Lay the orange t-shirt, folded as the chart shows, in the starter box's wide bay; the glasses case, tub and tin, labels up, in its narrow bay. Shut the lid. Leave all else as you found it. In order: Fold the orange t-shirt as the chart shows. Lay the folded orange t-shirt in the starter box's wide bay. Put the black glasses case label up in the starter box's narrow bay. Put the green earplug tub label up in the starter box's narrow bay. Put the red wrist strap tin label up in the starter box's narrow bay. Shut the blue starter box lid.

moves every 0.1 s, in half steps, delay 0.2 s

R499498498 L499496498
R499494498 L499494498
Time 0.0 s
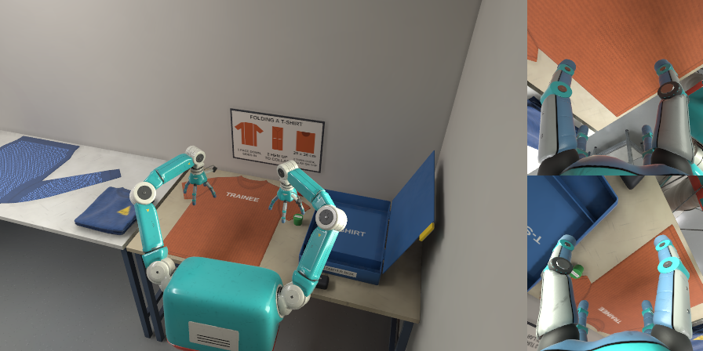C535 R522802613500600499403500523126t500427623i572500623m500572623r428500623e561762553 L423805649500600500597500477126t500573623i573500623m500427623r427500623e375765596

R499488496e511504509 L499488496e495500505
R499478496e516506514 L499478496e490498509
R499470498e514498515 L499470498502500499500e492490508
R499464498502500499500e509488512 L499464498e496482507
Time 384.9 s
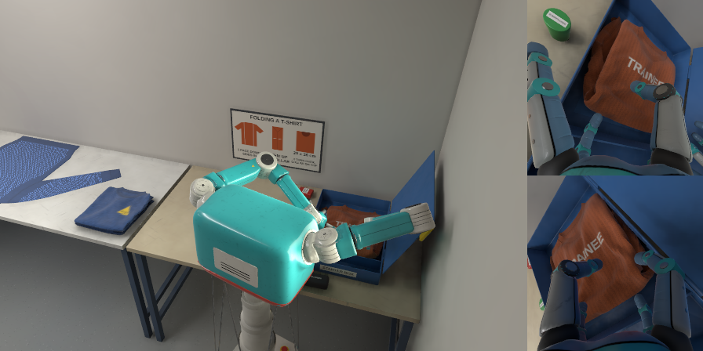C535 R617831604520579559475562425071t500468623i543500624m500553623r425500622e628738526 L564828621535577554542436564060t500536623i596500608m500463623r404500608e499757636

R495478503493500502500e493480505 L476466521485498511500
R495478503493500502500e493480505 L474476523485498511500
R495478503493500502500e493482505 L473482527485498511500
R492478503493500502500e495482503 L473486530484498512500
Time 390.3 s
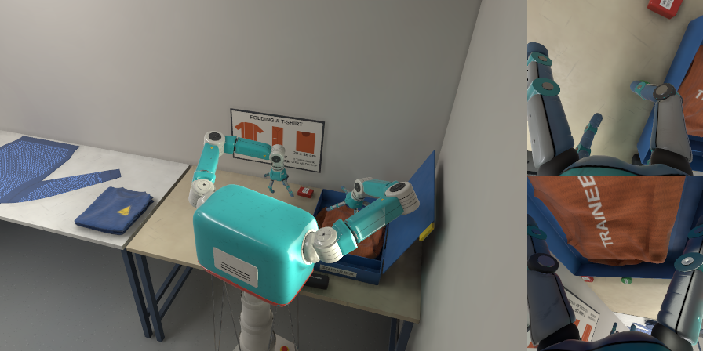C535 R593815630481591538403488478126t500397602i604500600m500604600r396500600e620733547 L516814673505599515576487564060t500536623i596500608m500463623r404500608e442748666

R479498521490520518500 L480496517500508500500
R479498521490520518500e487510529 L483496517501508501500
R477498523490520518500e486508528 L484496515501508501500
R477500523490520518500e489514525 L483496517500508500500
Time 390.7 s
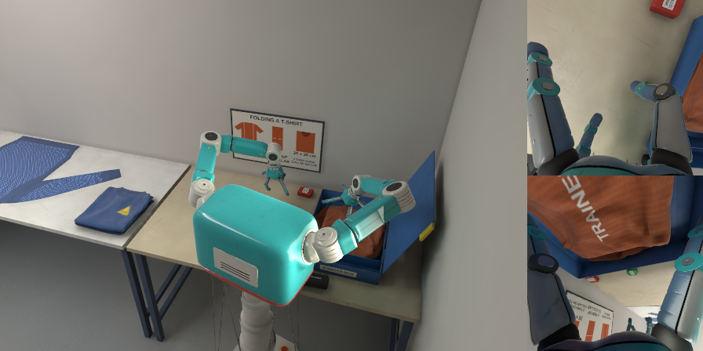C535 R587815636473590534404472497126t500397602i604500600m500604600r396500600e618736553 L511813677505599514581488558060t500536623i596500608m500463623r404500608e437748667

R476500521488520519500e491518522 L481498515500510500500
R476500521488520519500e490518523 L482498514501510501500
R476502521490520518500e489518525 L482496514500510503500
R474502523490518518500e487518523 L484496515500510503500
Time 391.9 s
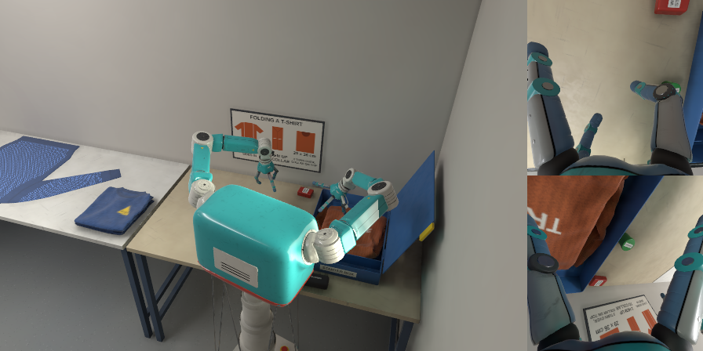C535 R570818651450582529434443548126t500397602i604500600m500604600r396500600e609749568 L501813688505599514592490537060t500536623i596500608m500463623r404500608e428748666

R470506519490520518500e490532515 L484498512501510501500
R468508517488518519500e485530516 L484498512501510501500
R468510517486516519500e481534518 L487496512500510500500
R468516517483516517500e477542520 L487496512500510500500
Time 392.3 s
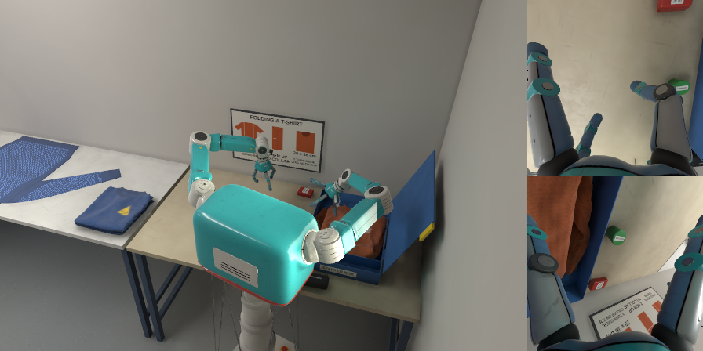C535 R564820656443577529451440562126t500397602i604500600m500604600r396500600e607756572 L497814691505599515595491530060t500536623i596500608m500463623r404500608e425748666

R468524517481514515500e469548526 L485496511500510503500
R466528518481514515500e465548525 L485496511500510503500
R468528515484512515500 L489498509501510501500
R474524511485510514500 L491498508501508501500
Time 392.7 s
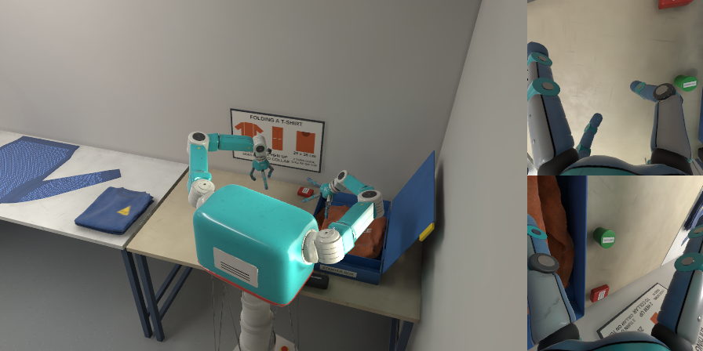C535 R556825660437573525466445576126t500397602i604500600m500604600r396500600e600766577 L494813694505599514597492522060t500536623i596500608m500463623r404500608e423748665

R479518508489508509500 L492496506500506500500
R485512505495506506500e485526505 L495496503500504500500
R492504503497502503500
R497500500
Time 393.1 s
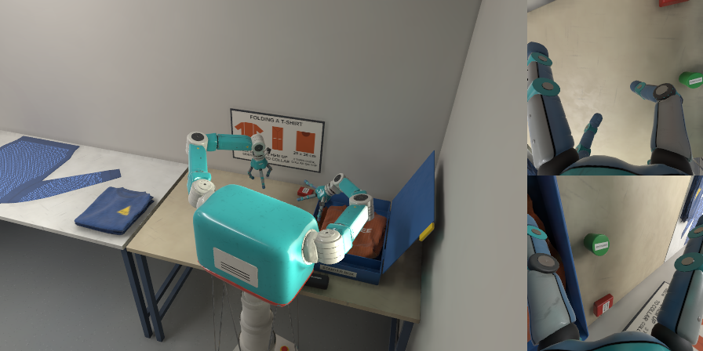C535 R552830662432570523475449582126t500397602i604500600m500604600r396500600e595773580 L493813696505599514598492517060t500536623i596500608m500463623r404500608e422748665

R499498499500500500500
hold
hold
R499498499
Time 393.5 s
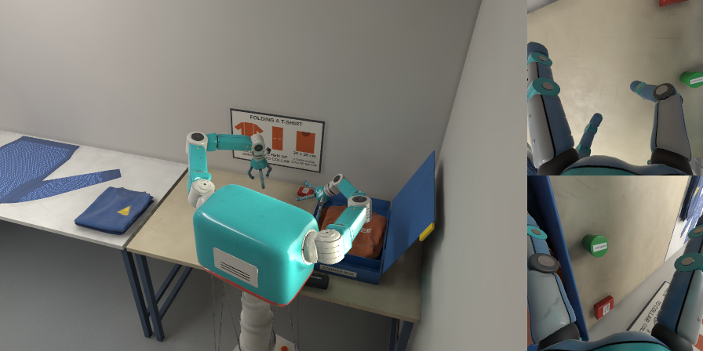C535 R551830662432570522475449583126t500397602i604500600m500604600r396500600e594774580 L493813695505599514598493517060t500536623i596500608m500463623r404500608e422748665

R496500499
R492504500
R487506502501500501500
R483510504
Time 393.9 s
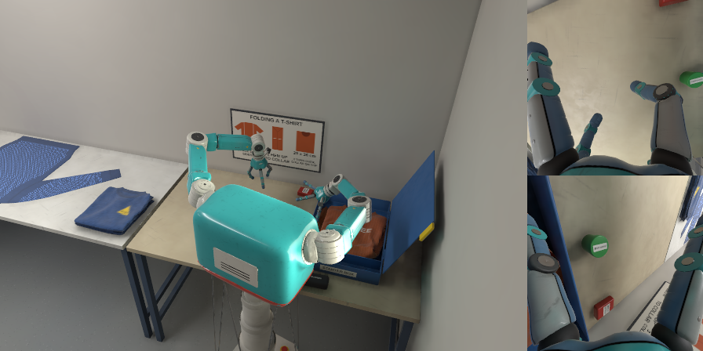C535 R551831663432570522475449583126t500397602i604500600m500604600r396500600e593774581 L493813695505599514598493517060t500536623i596500608m500463623r404500608e422748665

R482514505
R485516502500500503500
R490518502
R494520500
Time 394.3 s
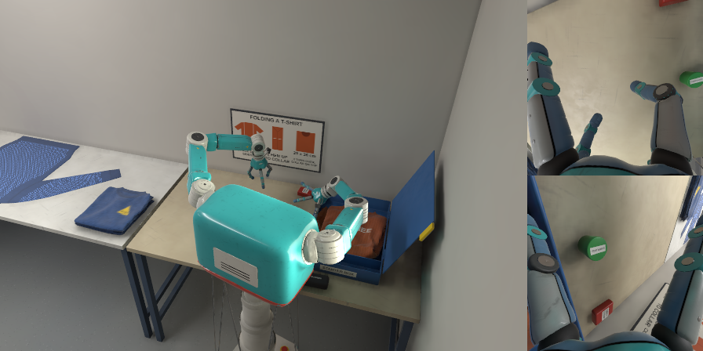C535 R547835664431569523476449582126t500397602i604500600m500604600r396500600e590777582 L493813695505599514598493517060t500536623i596500608m500463623r404500608e422748665

R497520497
R499520499
R499520499
R499522499
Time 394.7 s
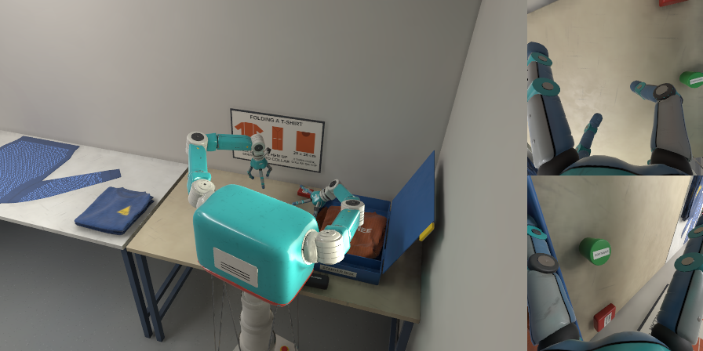C535 R547840664431568523476448582126t500397602i604500600m500604600r396500600e587781582 L493813695505599514598493517060t500536623i596500608m500463623r404500608e422748665

R499522499
R499522499
R499520499
R499514499
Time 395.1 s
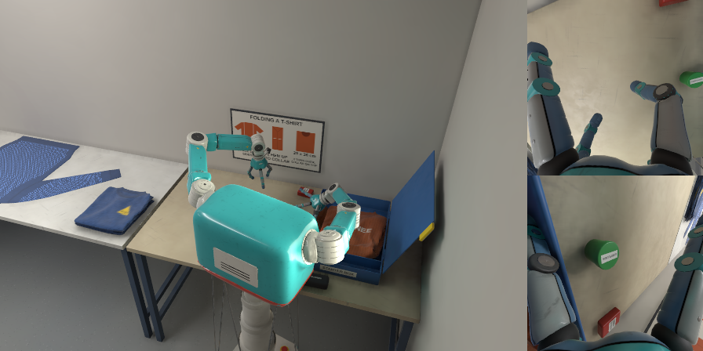C535 R547845664431568523476449582126t500397601i604500600m500604600r396500600e583784583 L493813695505599514598493517060t500536623i596500608m500463623r404500608e422748665

R499508499
Rt500497497
hold
hold
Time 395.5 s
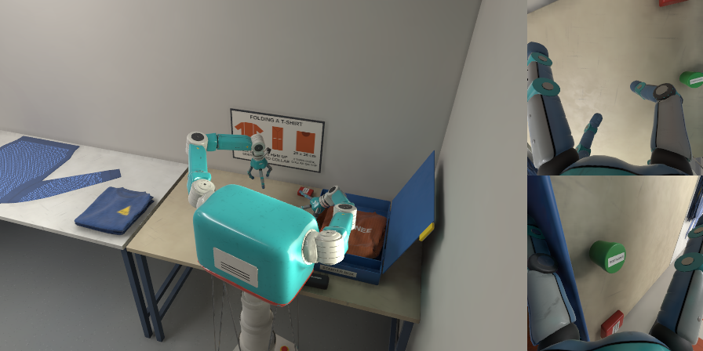C535 R547848664431568523476449582126t500397601i604500600m500604600r396500600e580786583 L493813695505599514598493517060t500536623i596500608m500463623r404500608e422748665

hold
R501498499
R501500499
R499500499t500499498
R499502499
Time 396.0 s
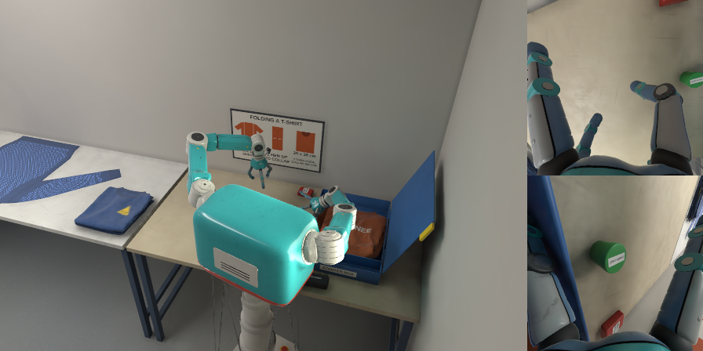C535 R547848664431568523476449582126t500396600i604500600m500604600r396500600e580786583 L493813695505599514598493517060t500536623i596500608m500463623r404500608e422748665

R501506499t500499499
R503506497500500497500
R504502496
R508500494498500496500
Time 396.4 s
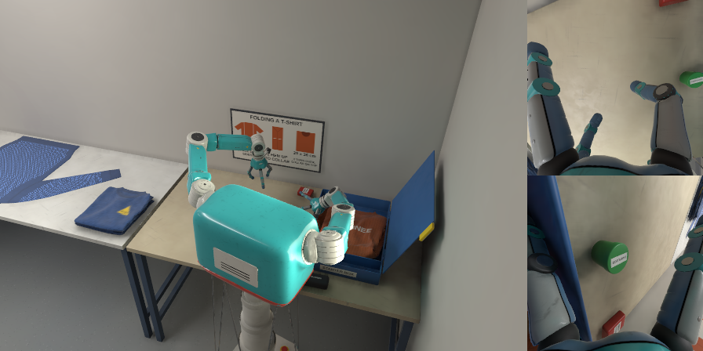C535 R547850664431568523476449582126t500396600i604500600m500604600r396500600e578787584 L493813695505599514598493517060t500536623i596500608m500463623r404500608e422748665

R511500494498500493500
R512498495498500493500
R515498495498500496500
R514498494498500496500
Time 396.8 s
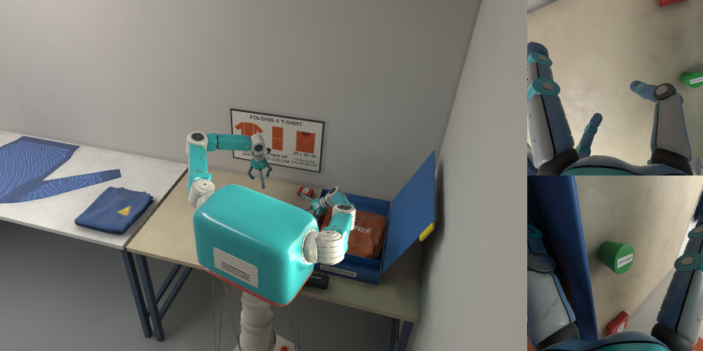C535 R549850663433571522474450583126t500396601i604500600m500604600r396500600e580787583 L493813695505599514598493517060t500536623i596500608m500463623r404500608e422748665

R514500494500500494500
R514500494500500494500
R514500494497500495500
R511500494497500495500t500498497
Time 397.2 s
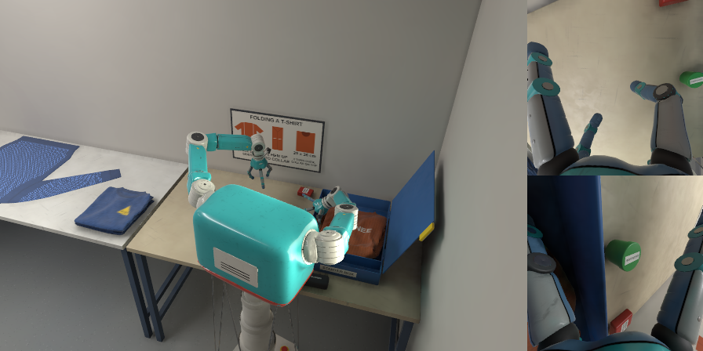C535 R552851662436574521472452583126t500397601i604500600m500604600r396500600e583786583 L493813695505599514598493517060t500536623i596500608m500463623r404500608e422748665

R510500495498500493500
R512498495498500493500t500498497r498500498
R511498494500500494500
R510500495498500496500r498500497
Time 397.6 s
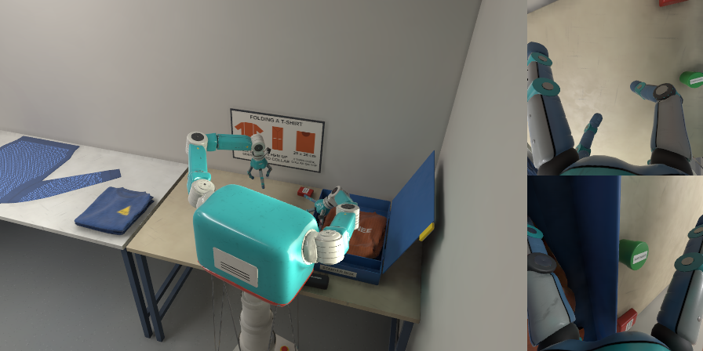C535 R555852661440577520470455584126t500396600i604500600m500604600r396500601e584785583 L493813695505599514598493517060t500536623i596500608m500463623r404500608e422748665

R508500494498500496500r498500497
R504498496t500498497
R505498497
Rr497500496
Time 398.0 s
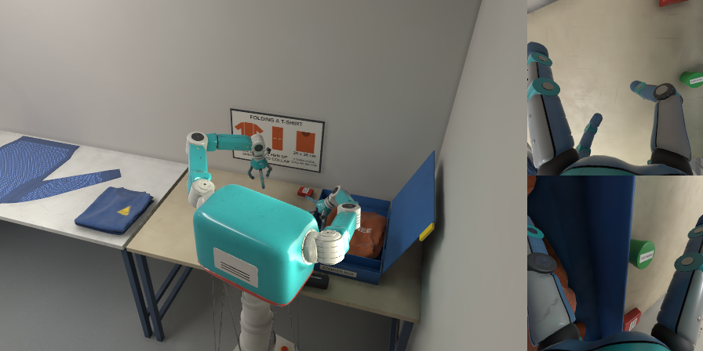C535 R557852660442579519469457585126t500396599i604500600m500604600r397500601e585784582 L493813696505599514598493517060t500536623i596500608m500463623r404500608e422748665

Rr496500495
Rr495500494
Rr495500493
hold
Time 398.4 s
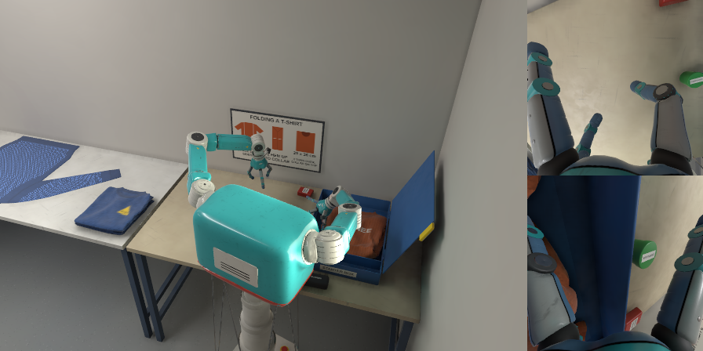C535 R558852660442579519469457585126t500395599i604500600m500604600r397500601e585784582 L493813695505599514598493517060t500536623i596500608m500463623r404500608e422748665

Rt500498496r496500494
hold
Rt500497496
R499496499t500495493
Rt500497496
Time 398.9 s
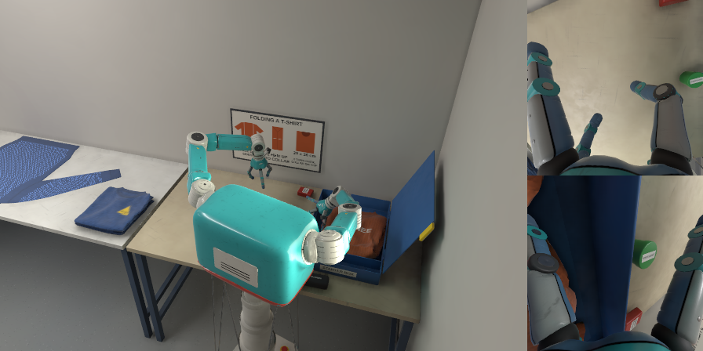C535 R558852660442579519469457585126t500398602i604500600m500604600r395500600e585784582 L493813695505599514598493517060t500536623i596500608m500463623r404500608e422748665

R496496499
R492496500r498500497
R487496502501500501500r499500498
R482496505502500504500t500499499r499500499
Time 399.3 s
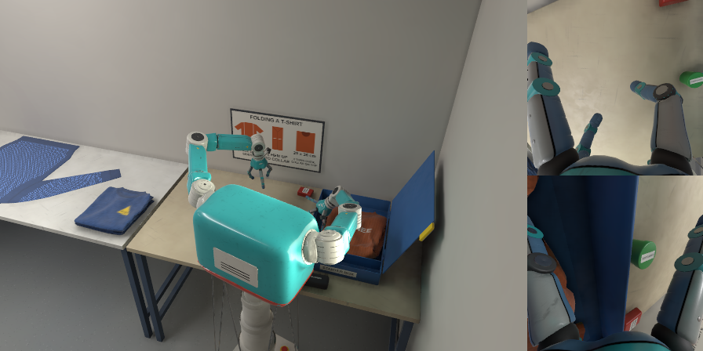C535 R557852660442579519469457585126t500395599i604500600m500604600r395500599e585784582 L493813695505599514598493517060t500536623i596500608m500463623r404500608e422748665

R479494505502500507500
R478490504502500507500
R480488504503500505500t500499499
R482488505503500505500
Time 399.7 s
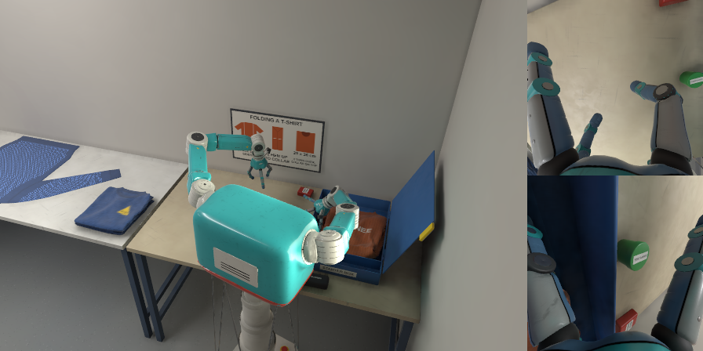C535 R553851662439577520471455584126t500396600i604500600m500604600r396500601e582785583 L493813695505599514598493517060t500536623i596500608m500463623r404500608e422748665

R485484502502500507500e499492504
R486478501
R493472502502500504500
R492470500503500505500 L499496499
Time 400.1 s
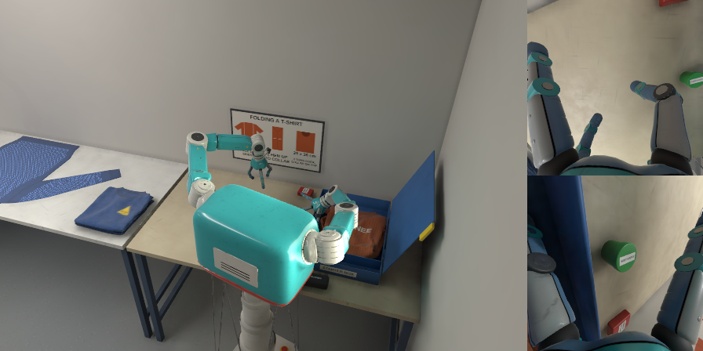C535 R549848663436574521473452584126t500397601i604500600m500604600r396500601e583783583 L493813696505599514598493517060t500536623i596500608m500463623r404500608e422748665

R494470500502500504500
R499472499500500503500
R499472499 L499498499
R500472497
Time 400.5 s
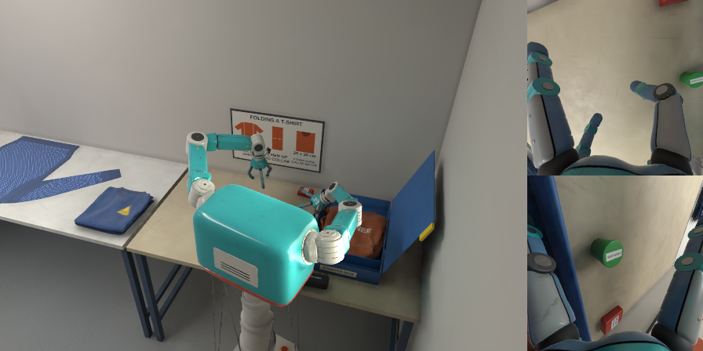C535 R548843663434572522474451583126t500397601i604500600m500604600r396500601e585781583 L493813696505599514598493517060t500536623i596500608m500463623r404500608e422748665

R498474496
R500474497
R500472500501500501500
R500472500
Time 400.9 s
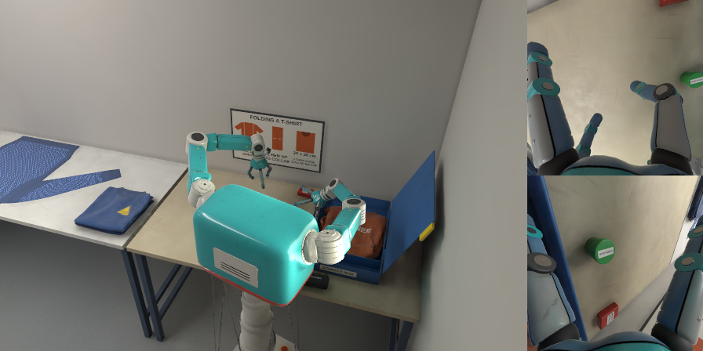C535 R548837663434572522474451583126t500397601i604500600m500604600r396500601e589778582 L493813696505599514598493517060t500536623i596500608m500463623r404500608e422748665

R503472497
R501472496
R500474497
R501480499
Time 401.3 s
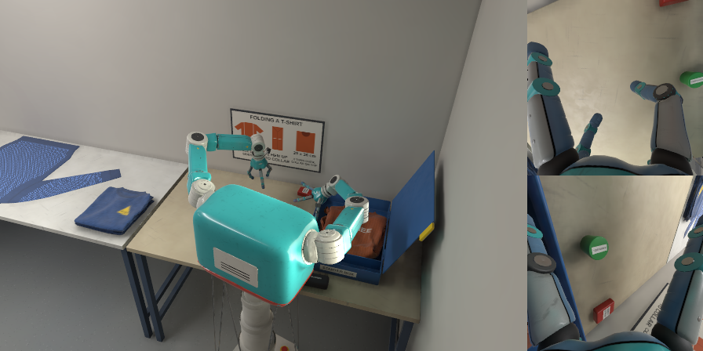C535 R549832663433571522475450583126t500397601i604500600m500604600r396500601e592774581 L493814696505599514598493517060t500536623i596500608m500463623r404500608e422748665

R501486499
R500490497
hold
hold
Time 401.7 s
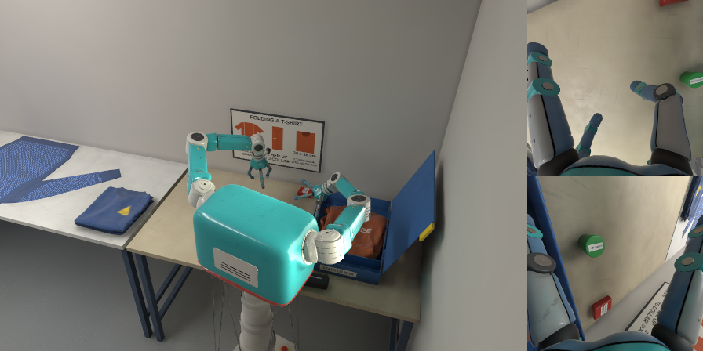C535 R549829663433571522474450583126t500397601i604500600m500604600r396500601e593773581 L493814696505599514598493517060t500536623i596500608m500463623r404500608e422748665

Lt500501500m500499500
R501494496500498497500 Lt500505500m500495500
R504490493501496496500 L501498499
R506484487502492491500 L506500500499502501500
R509480481505490488500 L507502501
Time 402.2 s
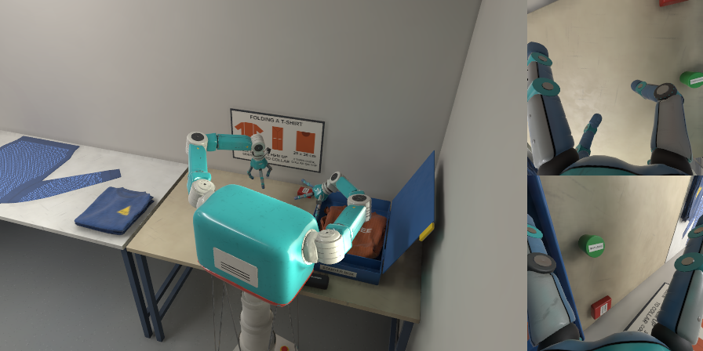C535 R550828662434572521473450582126t500397601i604500600m500604600r396500601e594772581 L493814696505599514598493517067t500540623i596500608m500460623r404500608e423748665

R511476475506486484500e525460487 L509504502497504500500
R513474471506484481500 L511506502497504500500
R511472470506482481500 L513506504497504500500
R511476467506482481500 L511506502499504501500
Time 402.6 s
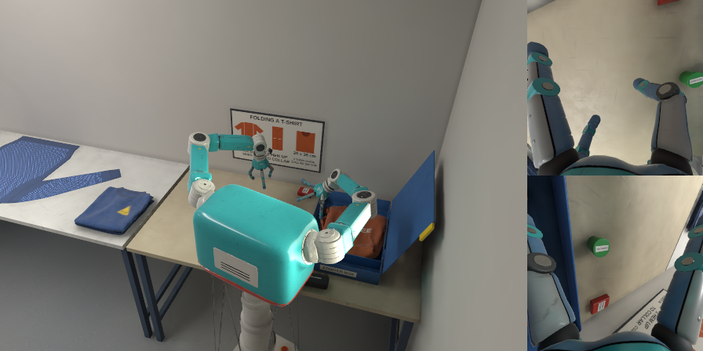C535 R552824658440578519461451578126t500397601i604500600m500604600r396500601e597767579 L495815696504599512599494515070t500541623i596500608m500459623r404500608e424749666

R511478467506482481500 L511506502499504501500
R508480467506482481500 L511506502497504500500
R505484467506482481500 L513506504497504500500
R502490467506482481500 L513504504499504501500
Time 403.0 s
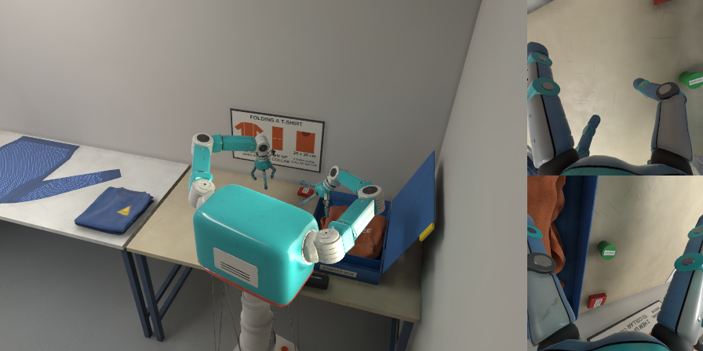C535 R555820651450586515442454567126t500397601i604500600m500604600r396500601e603756575 L498817697504599510599495512070t500541623i596500608m500458623r404500608e429751667

R501492466505480480500 L513504504499504501500
R501494466503478481500 L513506504497504500500
R500496467501478484500e500476497 L511506502497504500500
R498498466499478486500e500474494 L511506502499504501500
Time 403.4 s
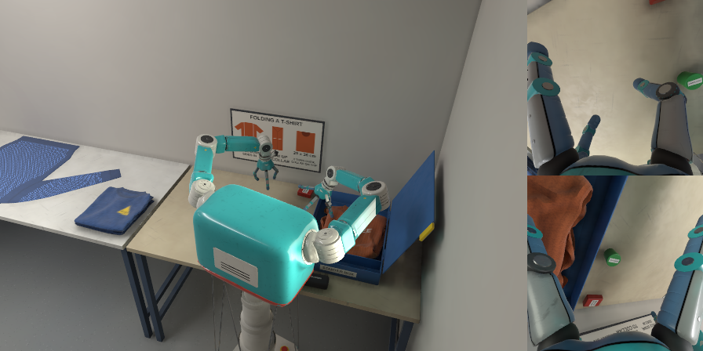C535 R556819644460591513428461557126t500397601i604500600m500604600r396500601e605751573 L501819698503600508599496509070t500541623i596500608m500458623r404500608e432752667

R498498463501478484500 L511504502499504501500
R496500462499478483500 L513506501496504502500
R496500462499478483500 L513504504
R496502462501478484500 L512506505499504501500
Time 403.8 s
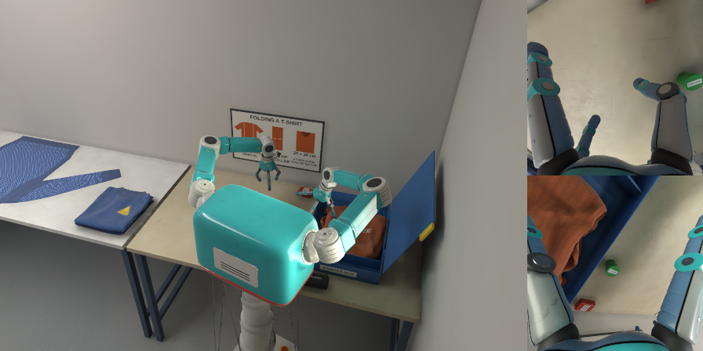C535 R556819636471596506414471542126t500397601i604500600m500604600r396500601e605745572 L504821699502600505600497506070t500541623i596500608m500458623r404500608e437754667

R495504461501478484500 L510504504499504501500
R493506459499478483500 L511506502497504500500
R492506461499478483500 L513506504497504500500
R491508459499478486500 L513506504497504500500
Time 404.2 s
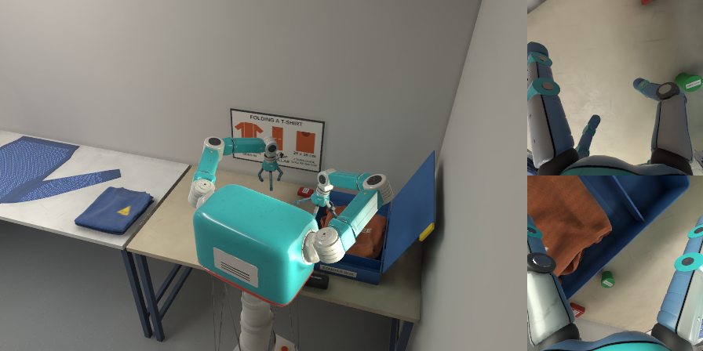C535 R555821627482598503405482527126t500397601i604500600m500604600r396500601e605741571 L506823700502600503600498503070t500541623i596500608m500458623r404500608e441756667

R489512458499478486500e489480503 L513504501499504501500
R489512458501478484500 L511504502499504501500
R489512464499482486500 L509504502499502501500
R491512471499486489500 L507504501499502501500
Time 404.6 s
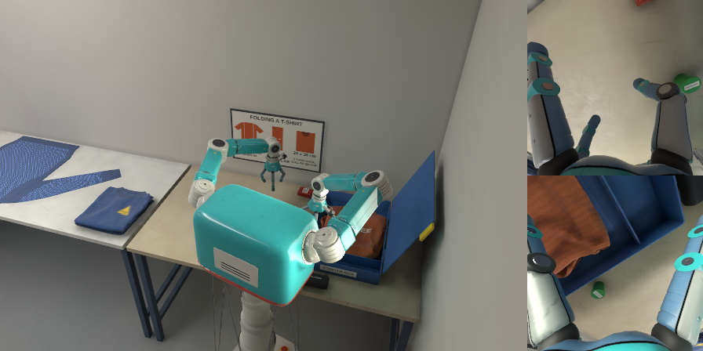C535 R554824618494600501401494510126t500397601i604500600m500604600r396500601e603737572 L509825701501600502600499500070t500541623i596500608m500458623r404500608e446758667

R493508481501490493500 L507502501499502501500
R494504486501492496500
R497500492 L500498500
R498498496
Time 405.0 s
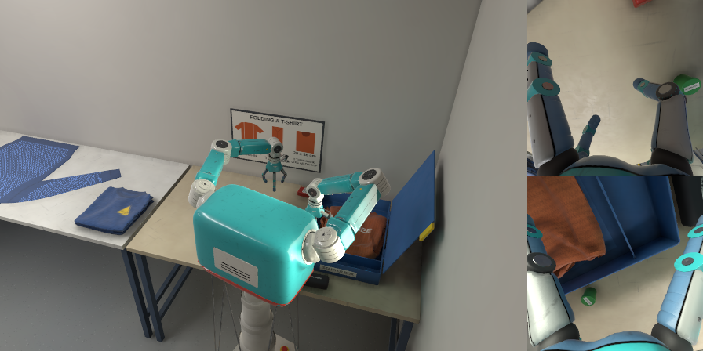C535 R553826614500600501400500501126t500397601i604500600m500604600r396500601e601736573 L511826701500600500600500499070t500541623i596500608m500458623r404500608e449759666

hold
hold
B497500496
B487500483
B473501466
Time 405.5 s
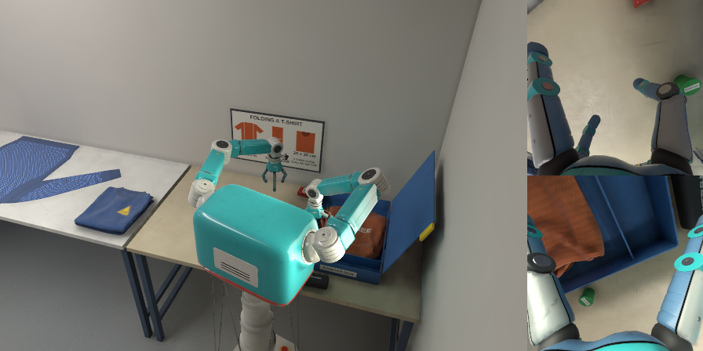C535 R552826613500600500400500501126t500397601i604500600m500604600r396500601e601736572 L511826701500600500600500499070t500541623i596500608m500458623r404500608e449759666

L498490490501502498500 B462500452
R496494492 L499492492 B455499442
B451499431
R503500500 L503500500 B452498428
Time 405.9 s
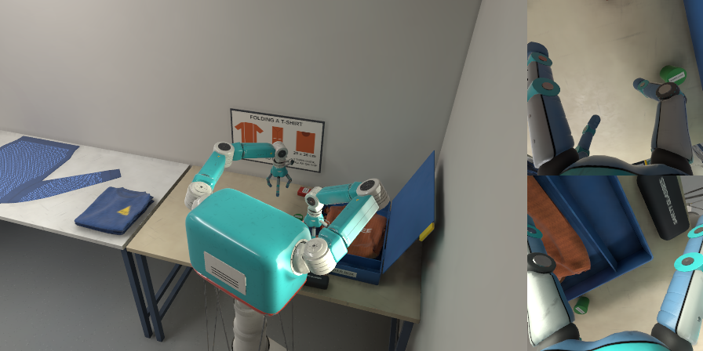C535 R549826593500600501401500512126t500397601i604500600m500604600r396500601e593736547 L519826686500600501599500487070t500541623i596500608m500458623r404500608e453759658

B458496431
L499498502 B468495437
B481493448
hold
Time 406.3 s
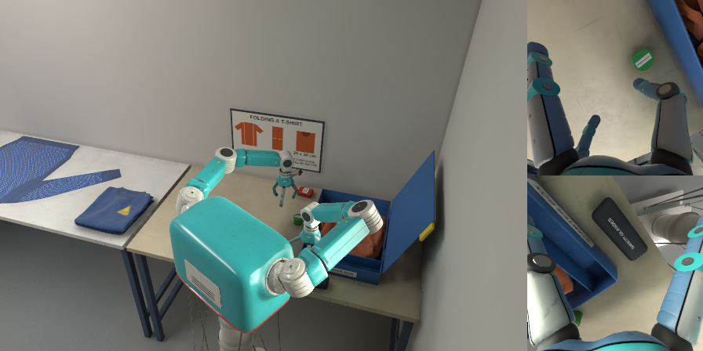C535 R543826571500600501403500525126t500397601i604500600m500604600r396500601e581736520 L525825667501600501597500474070t500541623i596500608m500458623r404500608e456759648

L504500502
R498498504 L497498503
R493496501498500499500 L490496502500498500500
hold
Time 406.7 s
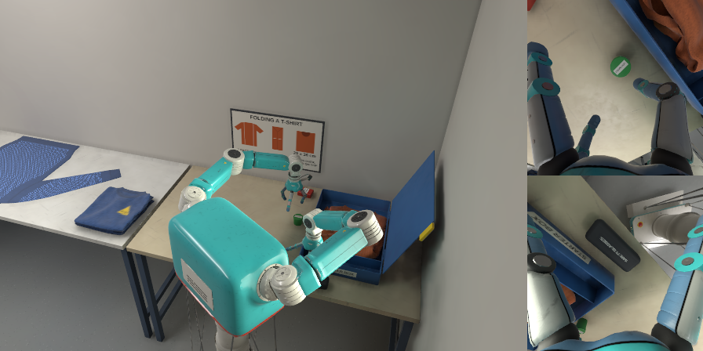C535 R546826565500600500405500531126t500397601i604500600m500604600r396500601e580736512 L534826662500600500595500468070t500541623i596500608m500458623r404500608e463759647

hold
R502498501
hold
hold
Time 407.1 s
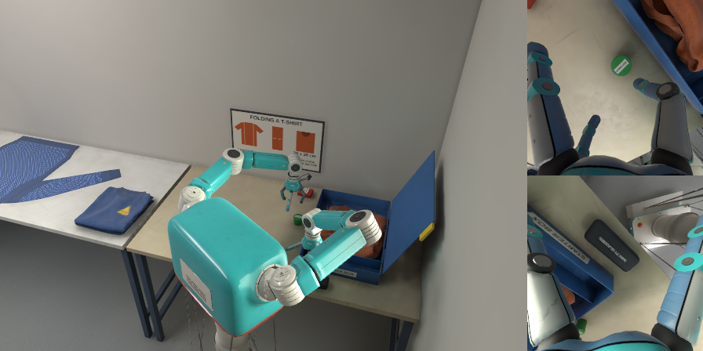C535 R546826565500600500405500531126t500397601i604500600m500604600r396500601e579736512 L533826662500600500595500469070t500541623i596500608m500458623r404500608e463759647

B500500500 E501501
E515507
E538517
E558525
